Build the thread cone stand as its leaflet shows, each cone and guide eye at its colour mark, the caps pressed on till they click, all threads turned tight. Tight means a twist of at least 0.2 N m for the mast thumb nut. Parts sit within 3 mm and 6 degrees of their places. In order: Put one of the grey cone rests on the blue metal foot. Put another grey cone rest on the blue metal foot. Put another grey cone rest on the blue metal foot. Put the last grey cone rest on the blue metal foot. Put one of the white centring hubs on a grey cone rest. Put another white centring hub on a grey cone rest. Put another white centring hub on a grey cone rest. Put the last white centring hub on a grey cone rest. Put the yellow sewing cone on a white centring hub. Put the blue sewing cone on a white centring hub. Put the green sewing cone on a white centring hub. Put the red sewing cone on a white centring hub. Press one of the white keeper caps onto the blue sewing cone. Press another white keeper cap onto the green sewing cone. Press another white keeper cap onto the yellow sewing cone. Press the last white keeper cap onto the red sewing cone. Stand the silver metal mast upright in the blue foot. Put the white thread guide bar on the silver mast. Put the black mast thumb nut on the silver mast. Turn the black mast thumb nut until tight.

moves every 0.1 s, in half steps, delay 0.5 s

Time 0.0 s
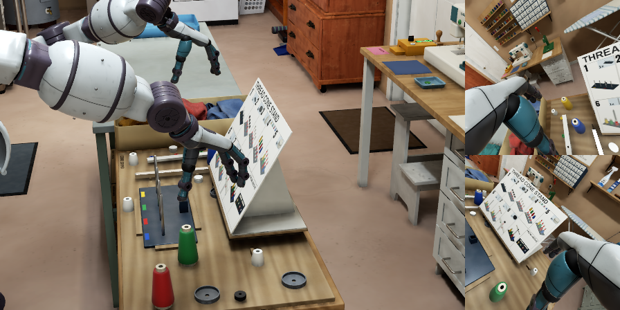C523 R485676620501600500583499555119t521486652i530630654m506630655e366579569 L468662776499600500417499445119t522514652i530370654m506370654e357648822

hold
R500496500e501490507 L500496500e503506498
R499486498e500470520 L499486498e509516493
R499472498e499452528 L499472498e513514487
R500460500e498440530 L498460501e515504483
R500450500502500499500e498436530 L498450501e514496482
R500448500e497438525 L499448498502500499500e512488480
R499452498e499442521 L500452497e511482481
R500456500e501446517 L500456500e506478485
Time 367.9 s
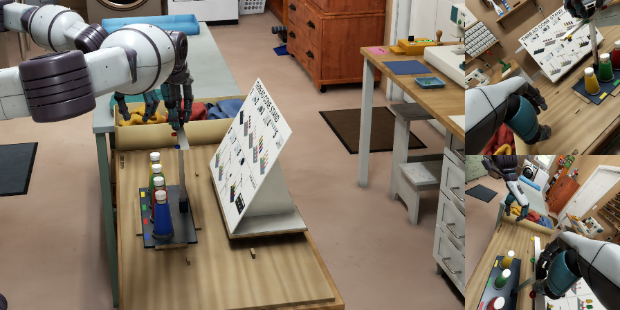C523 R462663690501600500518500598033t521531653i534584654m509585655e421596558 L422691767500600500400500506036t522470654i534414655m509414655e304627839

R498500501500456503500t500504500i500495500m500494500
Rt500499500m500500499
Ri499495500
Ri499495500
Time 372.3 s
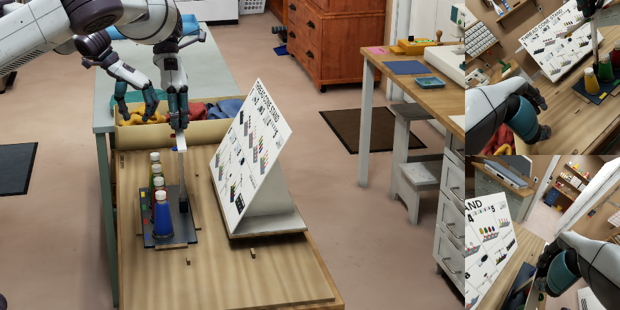C523 R462663689500600500511500401020t520536653i535575654m509578654e427570616 L422691768500600499400500506036t522470654i534414655m509414655e304626839

Rt500501500
R500500500500498500500
R503500500500484500500
R503500500500464500500e493488485
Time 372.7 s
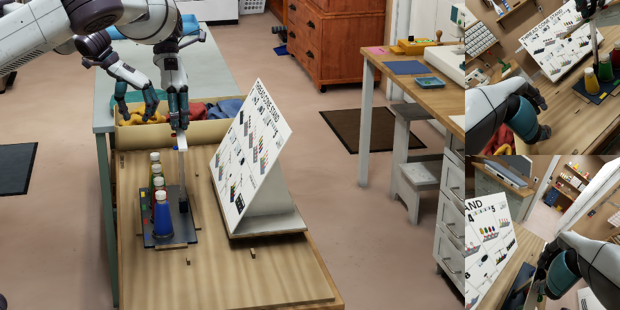C523 R462663689500600500511500401034t521530653i534584654m509585654e427570616 L422691767500600499400500506036t522470654i534414655m509414655e304626839

R500500500500442500500
R499500498502426499500e489482453
R499500498502412499500
R500498500502402499500e486488417
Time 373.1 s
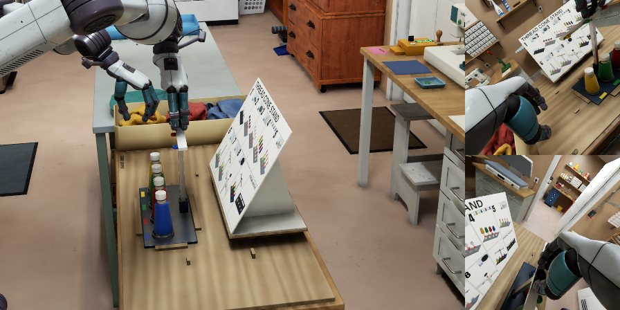C523 R462663689500600500513500401034t521531653i534585654m509585654e427570616 L422691768500600499400500506036t522470654i534414655m509414655e304626839

R500498500502396499500
R498500501502396499500e486510391
R498502501503396500500e484520385
R498500501503396500500
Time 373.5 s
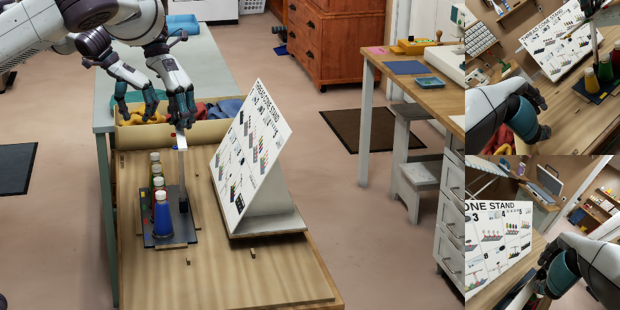C523 R462663689500600500555500417033t521531653i534585654m509585654e425568611 L422691768500600499400500506036t522470654i534414655m509414655e304627839

R500498500503400500500e483540387
R500500500504404502500e482540402
R500500500506414501500e479524425
R500500500506426501500
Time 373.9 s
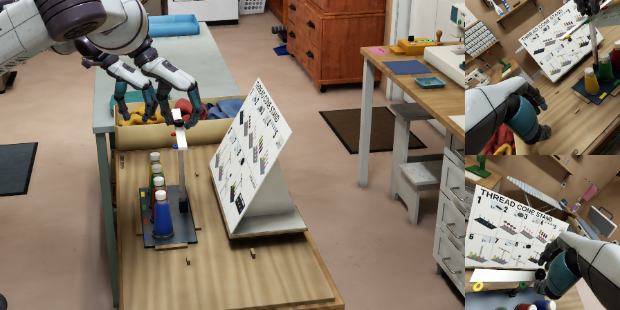C523 R462663690500600499597500477033t521531653i534585654m509585654e422567592 L422691768500600499400500506036t522470654i534414655m509414655e304627839

R501498502504432502500
R501500502504436502500e500538464
R503498500503438500500e510560467
R500500500503440500500e522596470
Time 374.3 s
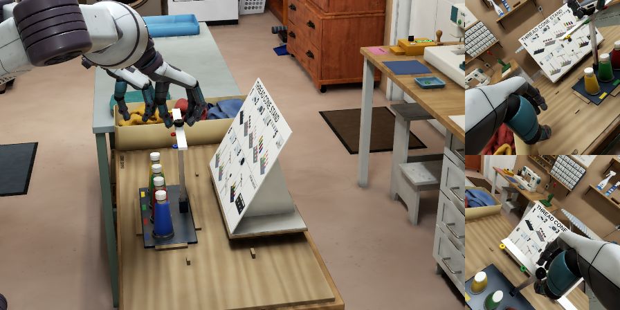C523 R462663690500600498588501547033t521531653i534585654m509585654e419573571 L422691767500600499400500506036t522470654i534414655m509414655e304627839

R502502499502440503500
R502502499502436503500
R500500500501434502500
R498502501500430503500t500502500i500498500m500499500
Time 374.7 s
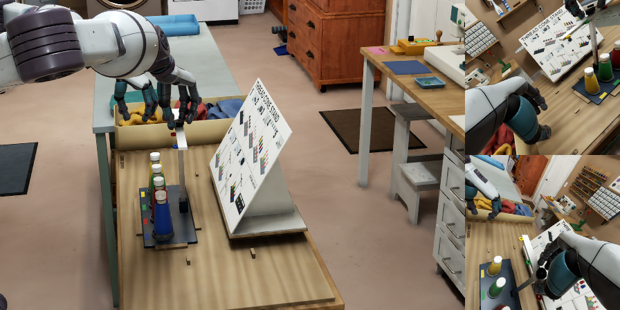C523 R462663690501600499556500583033t521531653i534585654m509585654e417579562 L422691768500600499400500506036t522470654i534414655m509414655e304626839

R498500501500422503500t500505500i500495500m500496500e534558544
R498502501500418503500
R500500503500426503500t500504500i500495500m500496500
R500504500498442504500t500504500i500495500m500496500e526524553
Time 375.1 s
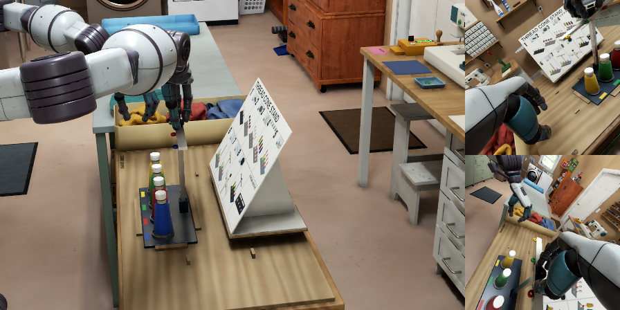C523 R462663690501600500513500599033t521531653i534585654m509585654e422596558 L422691767500600500400500506036t522470654i534414655m509414655e304626839

R500498500498468501500t500504500i500495500m500496500
Rt500504500i500495500m500496500
Rt500501500i500499500m500501500
Rt500505498i500498499m500498499
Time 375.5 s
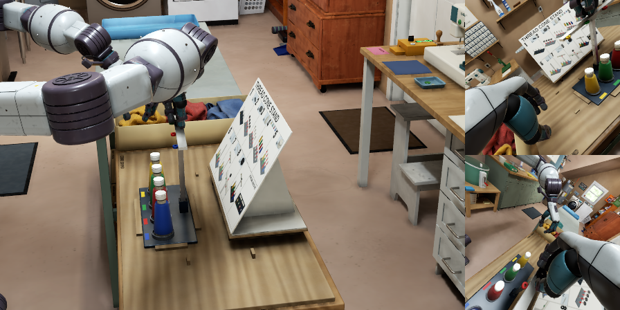C523 R462663690501600501458500591025t521535653i534581655m509582654e428609565 L422691768500600500400500506036t522470654i534414655m509414655e304626839

Rt501511497i499497498m499496498
R500500503498502501500t501509497
R500500503500516500500i499496499
R500500500500534500500
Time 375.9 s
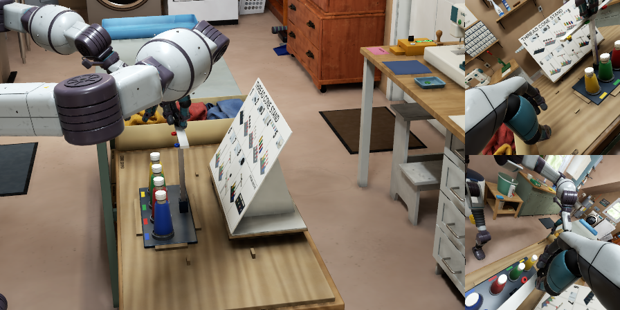C523 R462663690501600501441500580020t522537654i534576655m509579655e431612571 L422691768500600499400500506036t522470654i534414655m509414655e304626839

R500498497500558500500t500508498e477476454
R500498497500574500500t501510498m500495498
R499498498502576499500t501511497i499496499m500494498e467450447
R500500500503574500500i499495499
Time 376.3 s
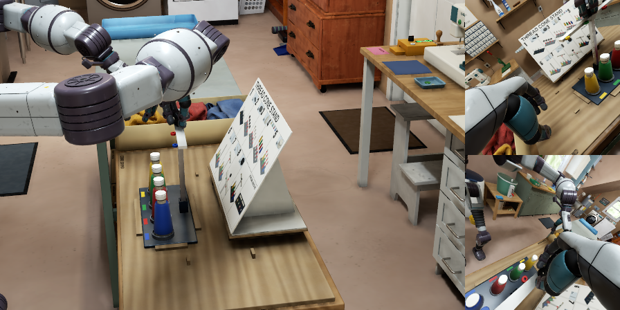C523 R462663690500600500442500582017t522539653i533576654m508579654e431612572 L422691768500600499400500506036t522470654i534414655m509414655e304626839

R500498500502572499500t501511497e469432473
R500500500502568499500m500493498
R500498500502564499500
R502498499502564499500e479432506
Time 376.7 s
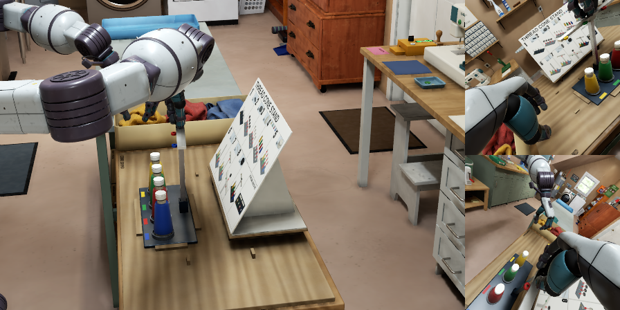C523 R462663690500600499482501598017t521540653i533575654m508579654e427607564 L422691767500600499400500506036t522470654i534414655m509414655e304626839

R500500497500564497500e492466509
R499500498499566498500e508510507
R502500499499568498500e523548510
R504500499499576498500e532558525
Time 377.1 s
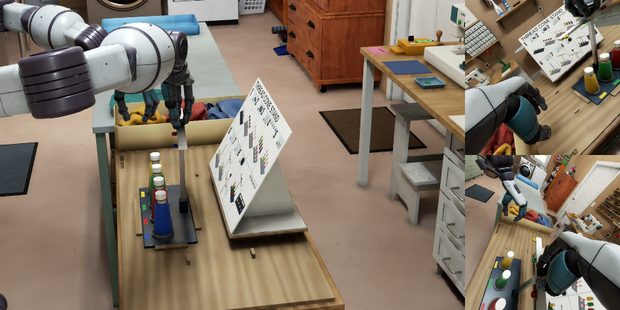C523 R462663690499600500532500595017t521540653i533574654m509579654e421594558 L422691768500600499400500506036t522470654i534414655m509414655e304626839

R503500500499588498500
R500500500499598498500
R498500501497604500500
R500500500497604500500e527458613
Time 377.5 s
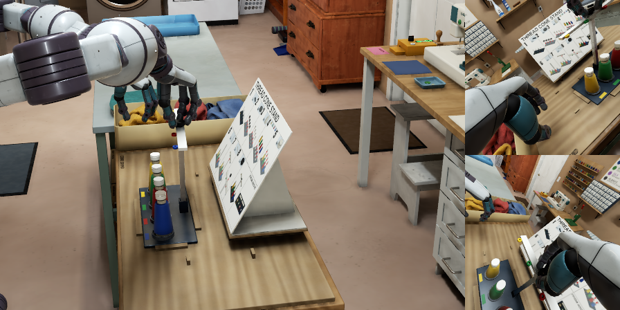C523 R462663690499600500572500569017t521540653i533574654m509579654e420588559 L422691768500600499400500506036t522470654i534414655m509414655e304627839

R502500499494604499500e523454617
R500500497494604499500e515452623
R499500498496604501500e498428624
R499500498496604501500e482410623
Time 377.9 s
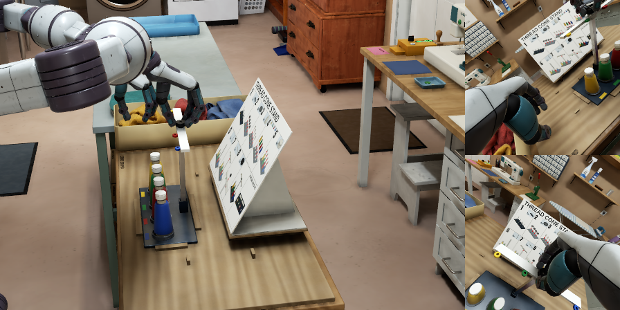C523 R462663689499600502599500511017t521540653i533574654m509579654e426594568 L422691767500600500400500506036t522470654i534414655m509414655e304627839

R499498498496602501500e479426613
R499498498496588501500
R500500500496570501500e501498553
R502500499498544501500t501505499i500498499m500497499
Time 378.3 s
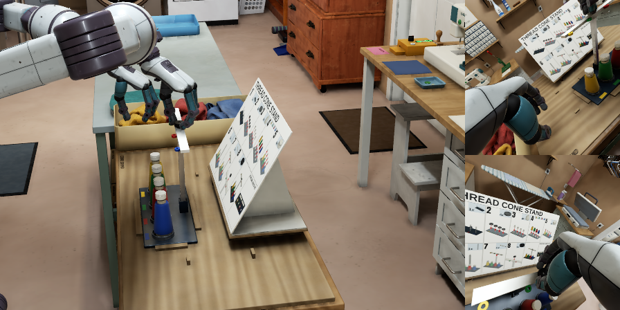C523 R462663689500600502580501440016t521540653i533574654m509579654e431587590 L422691768499600500400500506036t522470654i534414655m509414655e304626839

R500498497498520501500t500499500i500501500m500499500
Rm500501500
hold
Rt501500500i500501500m500501500
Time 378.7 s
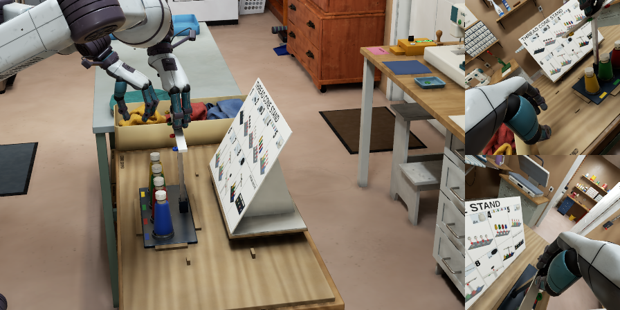C523 R462663689501600501525501403016t521540653i533574654m509579654e428574611 L422691768500600499400500506036t522470654i534414655m509414655e304626839

Rt500499500i500502500m500502500
Rt500495500i500507500m500506500
Rt500493500i500510500m500507500
R500500500t500495500i500507500m500504500
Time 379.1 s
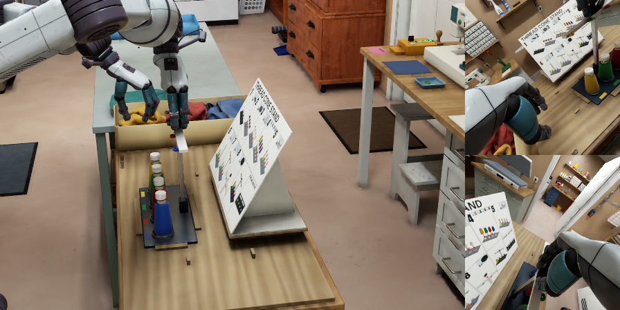C523 R462663689500600500511500401020t521537653i533575654m509580655e428574614 L422691767500600499400500506036t522470654i534414655m509414655e304626839

Rm500500499
Rm500498500
hold
R500500500500488500500
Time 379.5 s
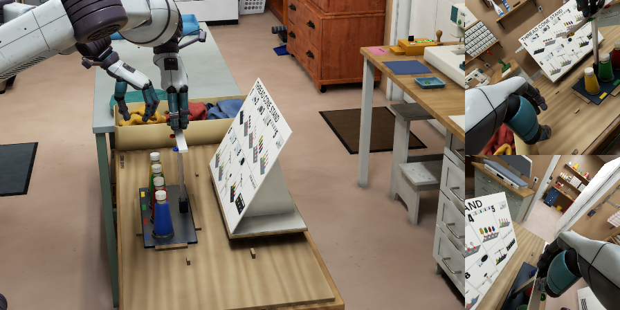C523 R462663689500600500511500401026t521535653i533580654m509584655e429574615 L422691768500600499400500506036t522470654i534414655m509414655e304626839

R500500500500472500500
R500500500500452500500
R501500502502432499500e491484459
R500500500502416499500
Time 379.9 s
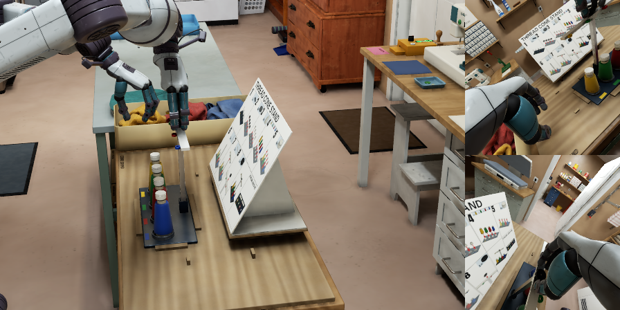C523 R462663689500600500511500401033t521531653i533585654m509585654e428574615 L422691768500600499400500506036t522470654i534414655m509414655e304626839

R500498500502404499500e485484425
R500500500500398500500
R500500500502396499500e483502397
R500500500503396500500
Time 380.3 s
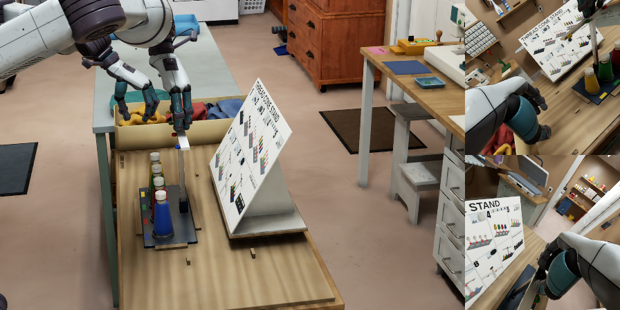C523 R462663689500600500536500407033t521531653i533585654m509585655e428573612 L422691768500600499400500506036t522470654i534414655m509414655e304626839

R500500500503396500500e480526381
R499500498503398500500
R497500500504402499500e479542395
R500500500506410501500e476528414
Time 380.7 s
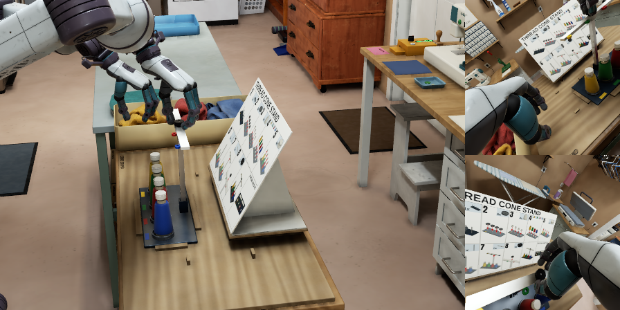C523 R462663690500600499588500452033t521531653i533585654m509585655e425571598 L422691768500600499400500506036t522470654i534414655m509414655e304626839

R500500500504420502500e480520439
R500496500504428502500
R500500500504432502500e495534461
R503500500504436502500
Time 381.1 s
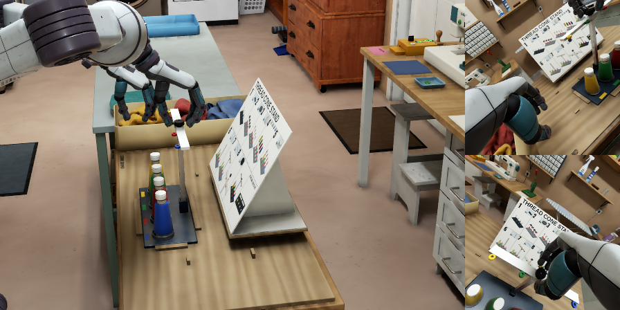C523 R462663690500600498597500525033t521531653i533585654m509585655e422575576 L422691767500600499400500506036t522470654i534414655m509414655e304626839

R503500500503438500500e513572472
R501500502501438502500e525604480
R500502500501434502500
R500504500502432503500
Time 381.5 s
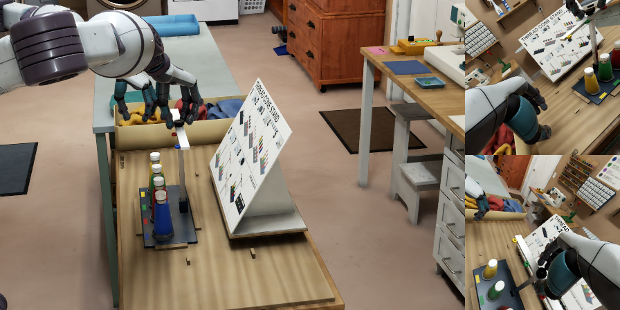C523 R462663690501600499567500574033t521531653i533585654m509585655e418580563 L422691768500600499400500506036t522470654i534414655m509414655e304626839

R500498500501430502500t501502500i500498500m500497500
R498502501500422503500t501505500i500496500m500495500e531554539
R498500501500416503500i500496500m500495500
R500500503500424503500t500504500i500495500m500494500
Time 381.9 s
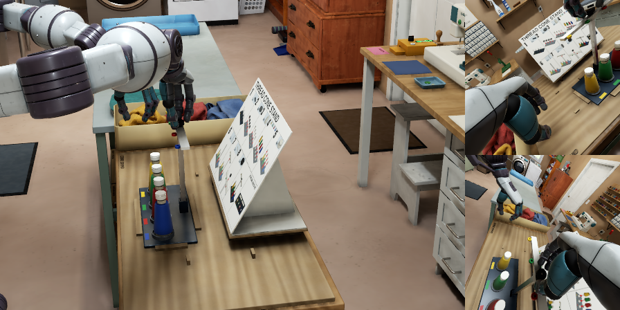C523 R462663690501600499527500596033t521531653i533585654m509585655e421594558 L422691767500600499400500506036t522470654i534414655m509414655e304627839

R500502503498440504500t500503500i500495500m500494500e527522557
R500500500497466502500t500503500i500495500m500494500
R498498501498488501500t500499500i500495500m500500499
R499500498i500495500m500501499
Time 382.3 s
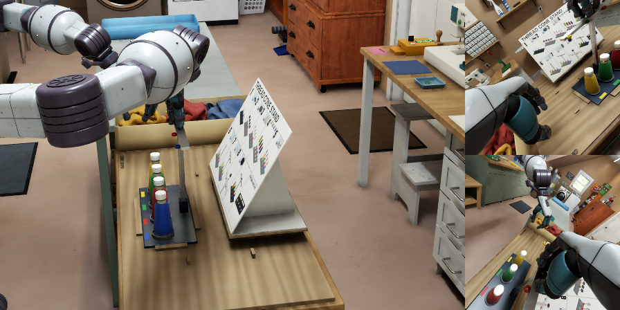C523 R462663690502600501473500596027t522534653i533582655m509581655e426608561 L422691767500600500400500506036t522470654i534414655m509414655e304627839

Ri500495500
R500500500i500495500
Rt500502500i500499500
Rt500507499i500499499m500498499
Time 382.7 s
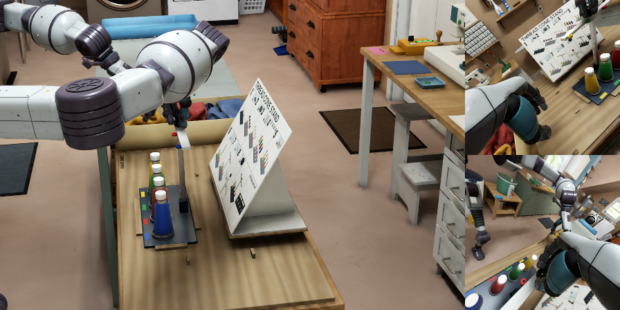C523 R462663690501600501441500581020t522536653i533576655m509576655e431614571 L422691768500600499400500506036t522470654i534414655m509414655e304626839

Rt500508498m500497499
Ri499497499
R501500502t500507498i499496499m500496499
Rt501508499i499495499m500495499
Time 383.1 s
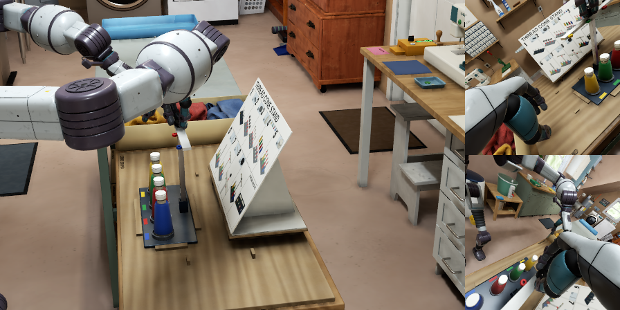C523 R462663690500600501441500581020t522534653i534572655m509577654e431614572 L422691767500600499400500506036t522470654i534414655m509414655e304626839

Rt501509498
hold
R499500498500506500500
R500500500500522500500i499495498
R500500500500544500500e482484461
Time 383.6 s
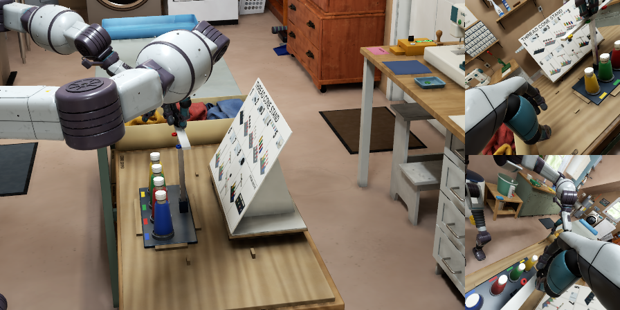C523 R462663690500600500441500581017t522537653i534573655m509577654e432614572 L422691768500600499400500506036t522470654i534414655m509414655e304626839

R502500499500566500500
R499500498500576500500t502511498m499495498e467458442
R499500498502576499500t502512497i499495498m499494497
R500500500502574499500t502513497i499494498e469440463
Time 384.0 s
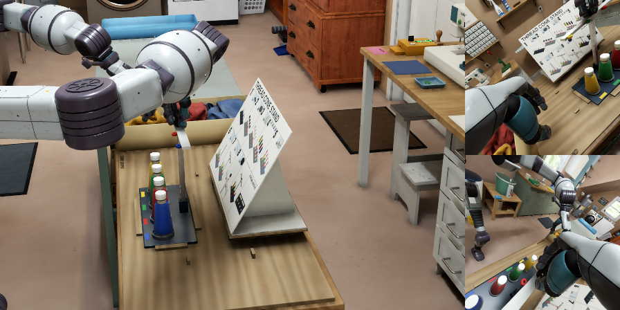C523 R462663690500600500444500583017t522537653i534572655m509577655e431614571 L422691768500600499400500506036t522470654i534414655m509414655e304626839

R503500500502572499500
R502500499502568499500
R499500498502566499500e479438496
R499500498502566499500e488456504
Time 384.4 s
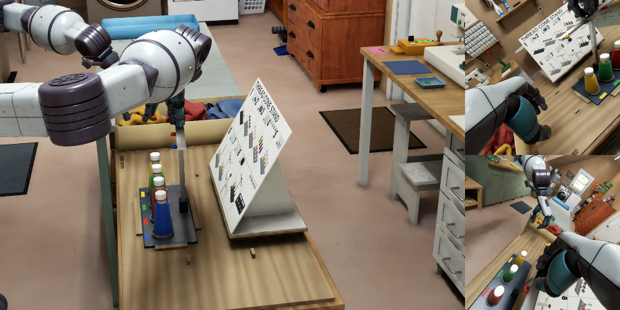C523 R462663690500600499488501599016t521537653i534572654m509576654e427608563 L422691767500600499400500506036t522470654i534414655m509414655e304627839

R500500500499568498500e505498509
R502500499499568498500
R504500499499574498500
R503500500499582498500
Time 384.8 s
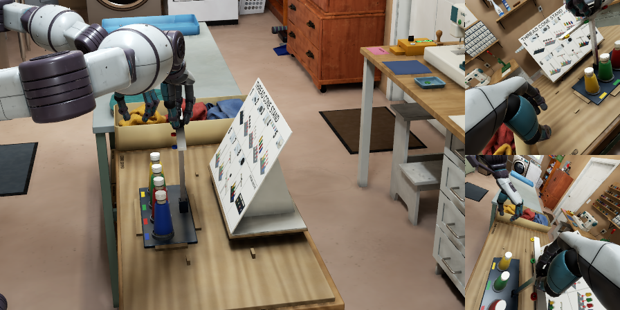C523 R462663690500600500538500593016t521537653i534571654m509576654e421596558 L422691768500600499400500506036t522470654i534414655m509414655e304626839

R500500500499588498500e520462571
R500500500499596498500
R500500500496602498500e527464603
R502500499496604498500e527472616
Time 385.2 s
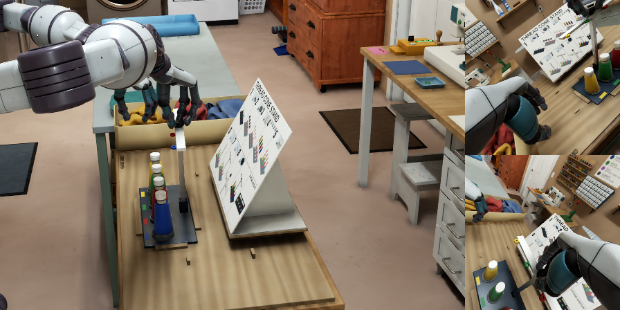C523 R462663690499600500577500563016t521537653i534571654m508576654e421592560 L422691767500600499400500506036t522470654i534414655m509414655e304627839

R502500499494606499500e523474617
R502500499496606501500
R499500498496604501500e503460614
R499500498496602501500e483428618
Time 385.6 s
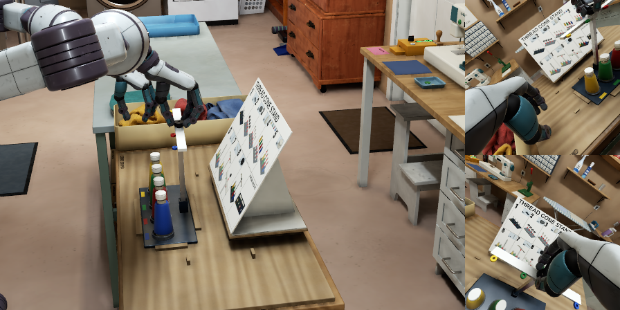C523 R462663690499600502600500502016t521537653i534571654m508576654e425586572 L422691768500600500400500506036t522470654i534414655m509414655e304626839

R499498498496596501500e482442603
R497498500496578501500
R500498500496558501500t502509498i499496499m500496499
R503500498498532501500t501503500i500499500m500499500
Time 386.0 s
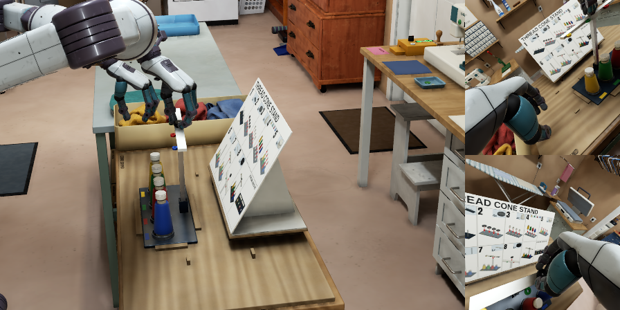C523 R462663689500600502574502433016t521537653i534571654m508576654e430582594 L422691768500600500400500506036t522470654i534414655m509414655e304626839

Rt500499500i500501500m500500499
Rm500501500
R497500500t500499500i500501500
Ri500501500m500501500
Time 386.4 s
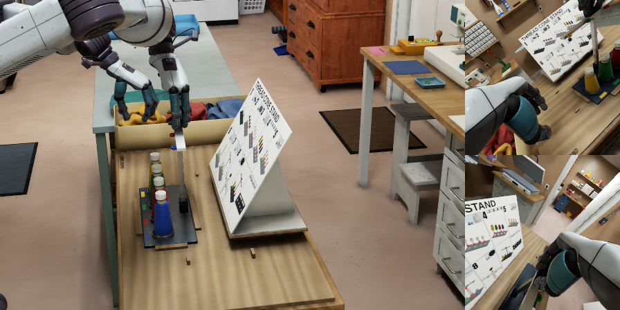C523 R462663690501600501520501402016t521537653i534571654m508576654e428573612 L422691768500600499400500506036t522470654i534414655m509414655e304626839

Rt500497500i500504500m500503500
Rt500493500i500511500m500508500
R500500500t500494500
Rt500498500m500504500
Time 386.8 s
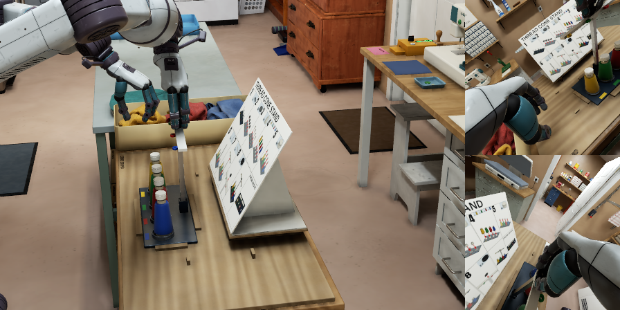C523 R462663689500600501511501401019t521535653i534573655m509578654e429574615 L422691767500600499400500506036t522470654i534414655m509414655e304626839

hold
hold
R500500500500496500500
R500500500500482500500e495490494
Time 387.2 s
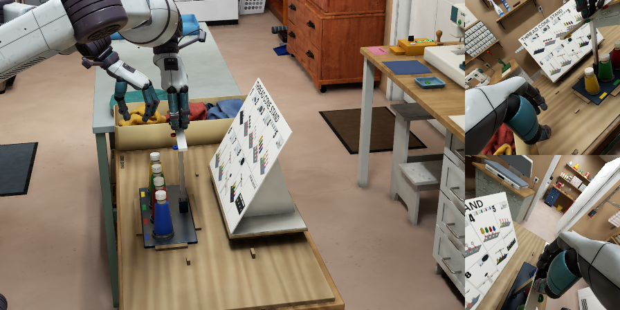C523 R462663689500600500512500401030t521531654i534580655m509583654e428574615 L422691768500600499400500506036t522470654i534414655m509414655e304626839

R500500500500462500500
R500500500500440500500
R500498500500424500500e490484455
R500498500500410500500
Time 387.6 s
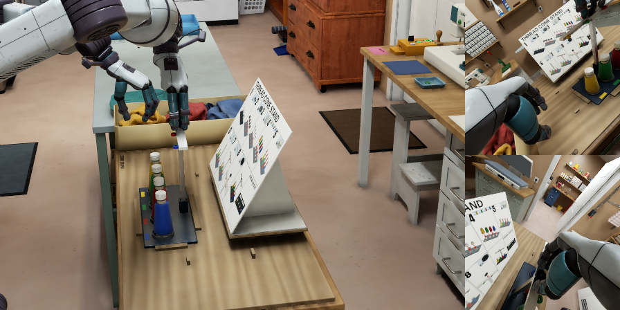C523 R462663689500600500512500401034t521531654i534584655m509585654e429574615 L422691768500600499400500506036t522470654i534414655m509414655e304626839

R500500500502400499500e485488415
R500500500502396499500
R500498500502396499500e483508391
R500500500503396500500e481520385
